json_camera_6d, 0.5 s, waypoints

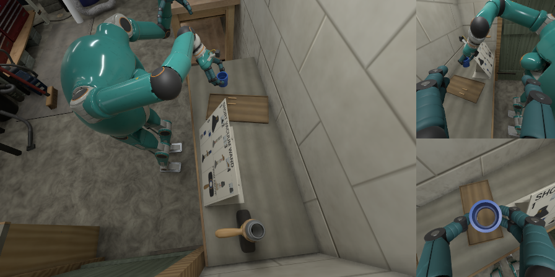R 63 -284 865, 63 49 61, -31 87 -38, 41, tips 0 -30 145, 12 29 147, -12 28 146. L -154 -569 856, 27 95 -13, -96 28 7, 126, tips 0 75 145, 12 -74 147, -12 -74 147. Base. Camera 1697, -8 -44 -89
{"right": {"position": [0.063, -0.284, 0.865], "rotation": [0.711, -0.049, -0.701, -0.311, 0.873, -0.376], "gripper": 0.041, "thumb": [0.000, -0.030, 0.145], "index": [0.012, 0.029, 0.147], "middle": [-0.012, 0.028, 0.146]}, "left": {"position": [-0.154, -0.569, 0.856], "rotation": [-0.107, -0.109, -0.988, -0.956, 0.284, 0.072], "gripper": 0.126, "thumb": [0.000, 0.075, 0.145], "index": [0.012, -0.074, 0.147], "middle": [-0.012, -0.074, 0.147]}, "base": [0.000, 0.000, 0.000]}

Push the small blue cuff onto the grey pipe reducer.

{"right": {"position": [0.070, -0.224, 0.735], "rotation": [0.700, -0.011, -0.714, -0.352, 0.865, -0.358], "gripper": 0.026, "thumb": [0.000, 0.004, 0.131], "index": [0.012, 0.001, 0.136], "middle": [-0.012, 0.001, 0.137]}, "left": {"position": [-0.154, -0.569, 0.856], "rotation": [-0.107, -0.108, -0.988, -0.956, 0.284, 0.072], "gripper": 0.126, "thumb": [0.000, 0.075, 0.145], "index": [0.012, -0.074, 0.147], "middle": [-0.012, -0.074, 0.147]}, "base": [0.000, 0.000, 0.000]}
